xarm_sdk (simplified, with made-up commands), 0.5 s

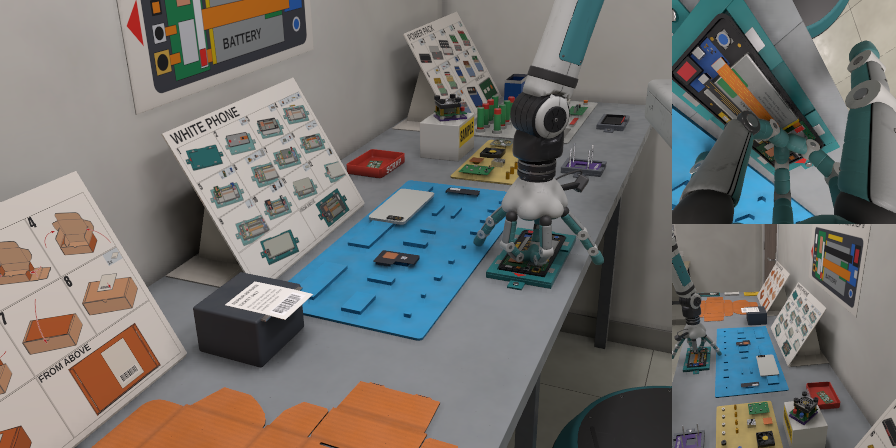R 396 218 16, 1 1 -100, 32 95 1, 0, tips 0 -4 131, 101 -33 138, 7 5 131, -6 4 131, -101 -33 138. Base. Camera 519 1361 576, 16 -90 -39, -99 -15 -6
arm.set_servo_cartesian([396.3, 217.5, 15.9, 179.4, 0.1, 161.2])
arm.set_gripper_position(0)
arm.move_thumb(0.0, -4.2, 130.9)
arm.move_index(101.5, -33.0, 138.3)
arm.move_middle(6.7, 4.9, 131.5)
arm.move_ring(-6.4, 4.3, 131.4)
arm.move_little(-101.0, -32.8, 138.3)
base.move(0.0, 0.0, 0.0)

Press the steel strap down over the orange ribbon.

arm.set_servo_cartesian([395.9, 215.3, 35.1, 180.0, 0.0, 160.7])
arm.set_gripper_position(143)
arm.move_thumb(0.0, -25.0, 131.8)
arm.move_index(110.6, -35.6, 131.5)
arm.move_middle(15.0, 20.7, 132.7)
arm.move_ring(-14.7, 20.6, 132.8)
arm.move_little(-109.3, -35.4, 132.0)
base.move(0.1, 0.1, 0.0)
